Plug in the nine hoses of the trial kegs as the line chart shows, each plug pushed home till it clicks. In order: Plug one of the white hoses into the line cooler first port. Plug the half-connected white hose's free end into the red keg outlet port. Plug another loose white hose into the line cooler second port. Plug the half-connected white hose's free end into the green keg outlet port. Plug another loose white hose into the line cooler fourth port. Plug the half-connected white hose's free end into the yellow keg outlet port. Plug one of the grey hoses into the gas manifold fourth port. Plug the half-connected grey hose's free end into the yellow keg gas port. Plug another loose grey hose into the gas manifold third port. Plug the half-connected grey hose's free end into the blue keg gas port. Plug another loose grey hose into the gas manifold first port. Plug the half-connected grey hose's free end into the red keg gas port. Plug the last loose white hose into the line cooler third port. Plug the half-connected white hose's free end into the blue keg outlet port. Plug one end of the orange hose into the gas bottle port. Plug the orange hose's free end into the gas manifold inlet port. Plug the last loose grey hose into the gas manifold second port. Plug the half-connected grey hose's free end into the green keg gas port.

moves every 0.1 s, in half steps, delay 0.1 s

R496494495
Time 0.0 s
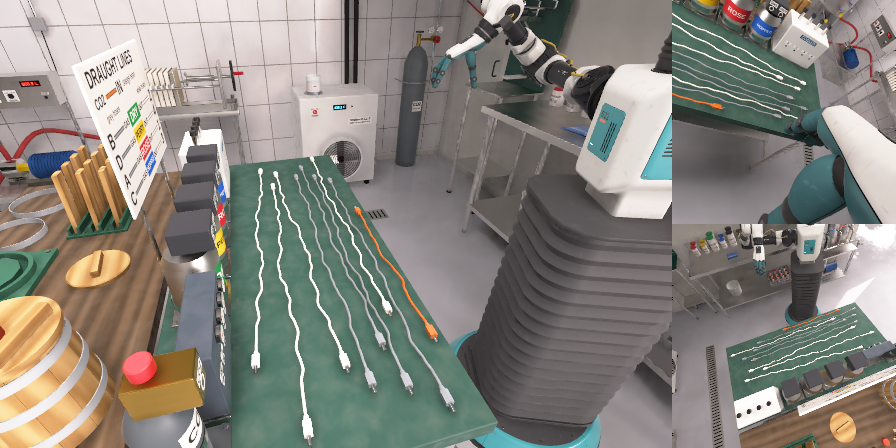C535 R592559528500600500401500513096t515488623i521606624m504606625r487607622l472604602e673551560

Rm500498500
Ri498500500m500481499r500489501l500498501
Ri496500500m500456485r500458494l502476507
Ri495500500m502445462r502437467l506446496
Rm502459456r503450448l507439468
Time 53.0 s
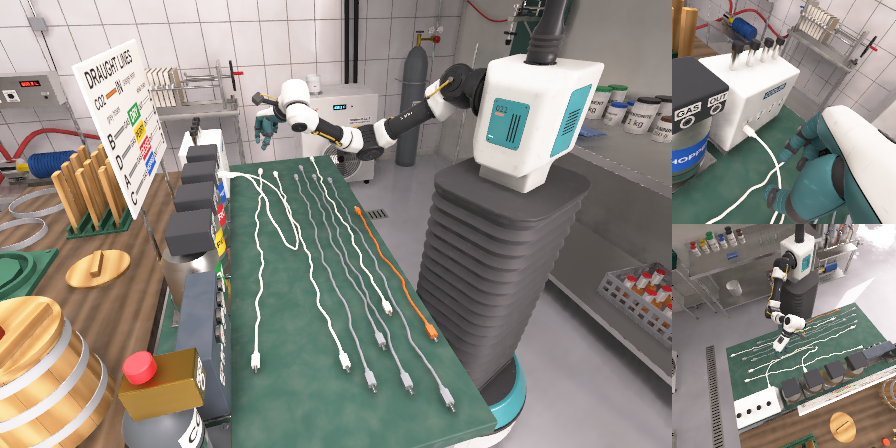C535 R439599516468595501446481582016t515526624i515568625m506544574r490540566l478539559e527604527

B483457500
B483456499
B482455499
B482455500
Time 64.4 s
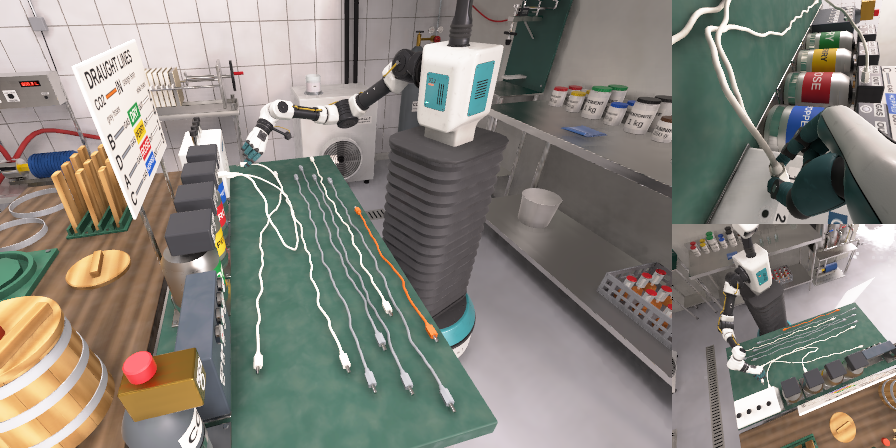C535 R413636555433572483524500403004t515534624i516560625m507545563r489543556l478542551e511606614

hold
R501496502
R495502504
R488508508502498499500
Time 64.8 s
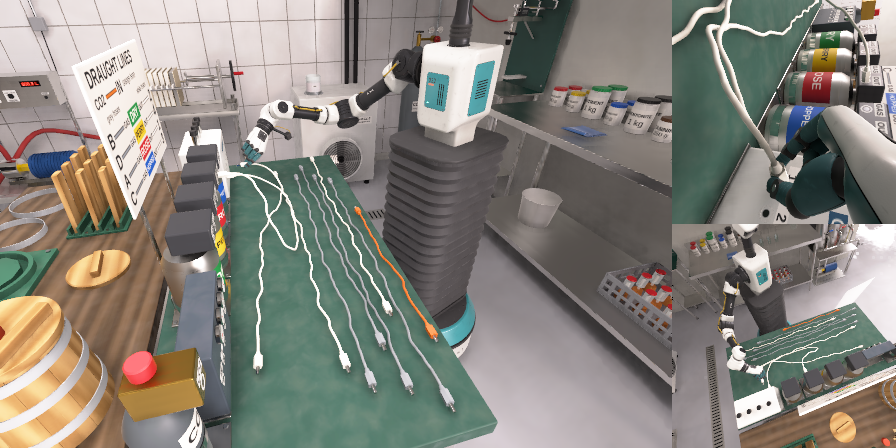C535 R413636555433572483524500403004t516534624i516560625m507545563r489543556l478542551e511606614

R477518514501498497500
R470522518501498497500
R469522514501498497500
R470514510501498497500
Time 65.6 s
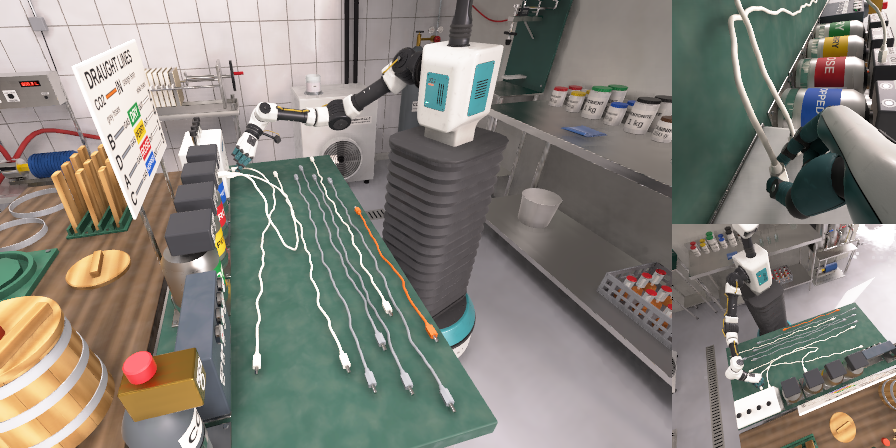C535 R402642559435574482526500404004t516534624i516560625m507545563r489543556l478542551e503603602

R488494495500496500500
R486494496500494500500
R484494495500492500500
R484494495501492502500
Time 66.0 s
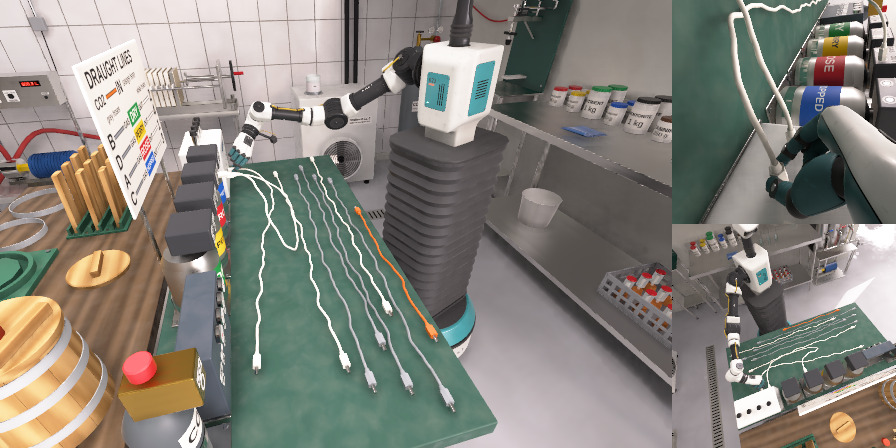C535 R399642558436574480530500405004t517534624i516560625m507545563r489543556l478542551e499600596

R480494496501492502500
R480494496501492502500t501531486
R486496494
hold
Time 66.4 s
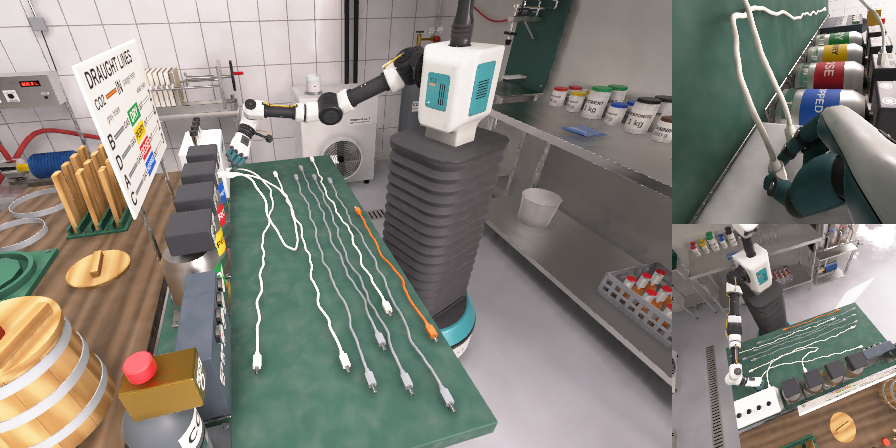C535 R397642557438575476536500407004t520534623i517560625m507545563r489543556l478542551e493593590

R490496495
hold
hold
R495498497501510502500
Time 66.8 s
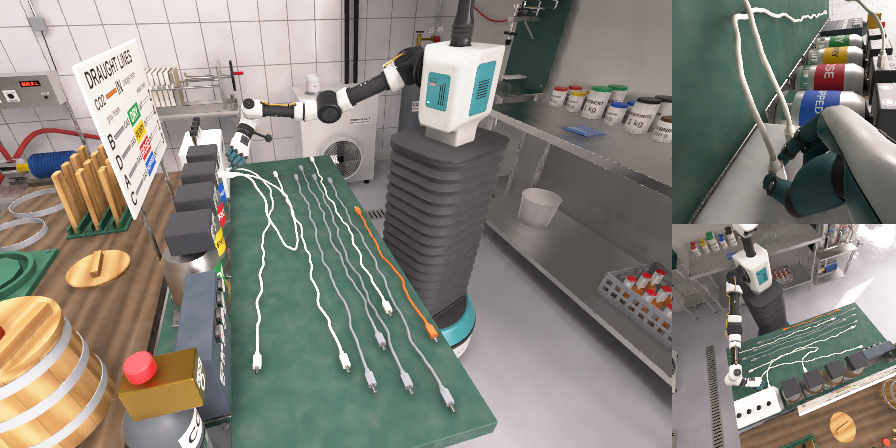C535 R397642557438575476537500407004t520534623i517560625m507545563r489543556l478542551e493592589

R504498499501518502500
R506498500499518503500t499517494i502483493
R504498499t501500500i501500500
Rt502498500i500502500
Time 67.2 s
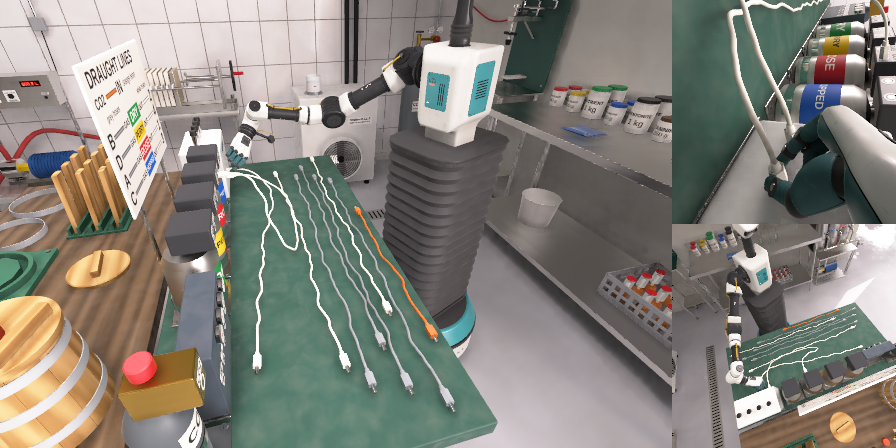C535 R397642557436574481529500404005t518533624i516560625m507545563r489543556l478542551e498599594

Rt502497499i500504500
Rt500494500i499506500m500499503r500499502l500499501
Rt498494500i499506500m500499506r500500504l501498505
Rt497496501i499503500r500499505l500499503
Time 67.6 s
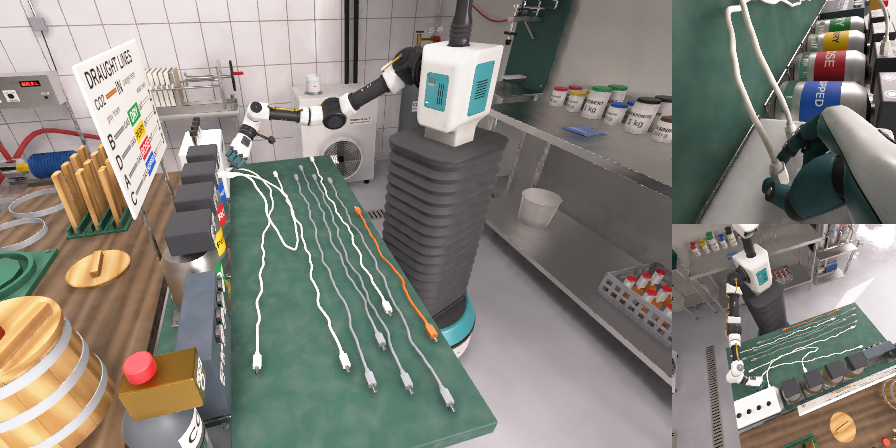C535 R397642557435574481528500404011t520530623i516565625m507545563r490543556l478542551e498600595

Rt496499500m500500506r501497505l501499505
R506490500t497500500m500499505r501497504l501499504
R509484501r500498503
R518474505m500500502r500500502l500500502
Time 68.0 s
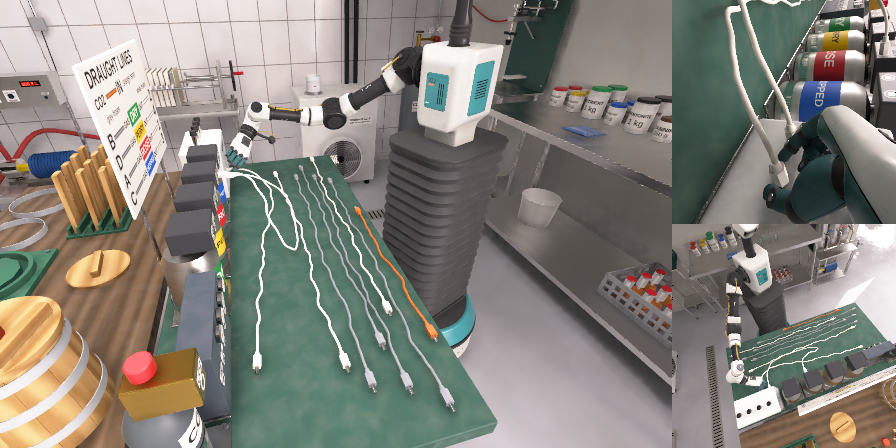C535 R397642557435574481528500404015t516526624i515568625m507544571r490540563l479540557e499600595

R530462507m500500502r500500502
R543452509l500500501
R557446509499502498500r500501501
R565454500496508493500
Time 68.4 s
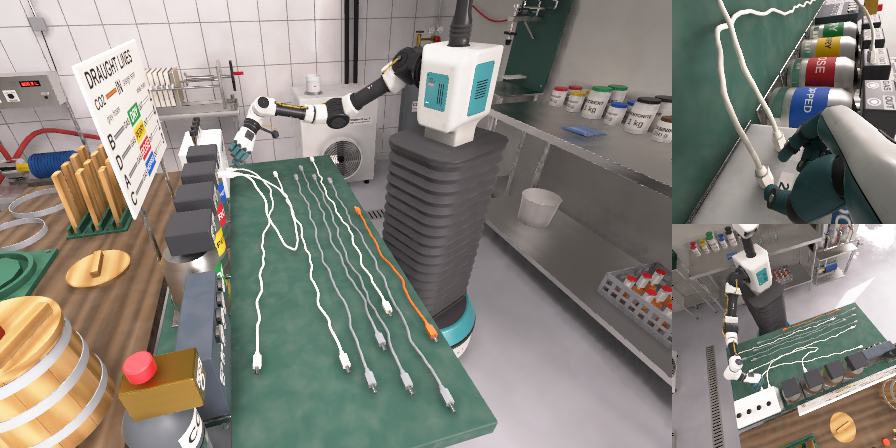C535 R402635559435574482527500404015t515526624i515568625m507543574r490540565l478539559e503602604

R563466482489516487500
R558476466486522482500
R554482459484524478500
R554484459484526478500
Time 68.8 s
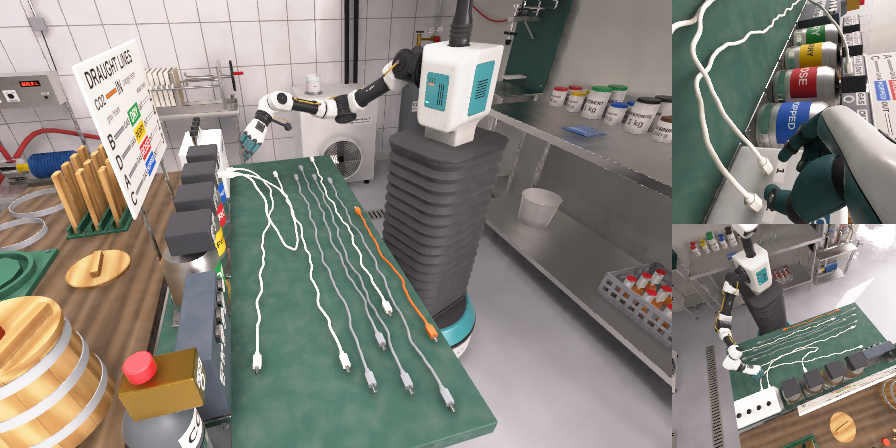C535 R415628556440578484517493402015t515526624i515568625m507543574r490540566l479539559e510602617

R552484460484528478500
R552484460484528476500
R554484457484526476500
R554484457486526477500
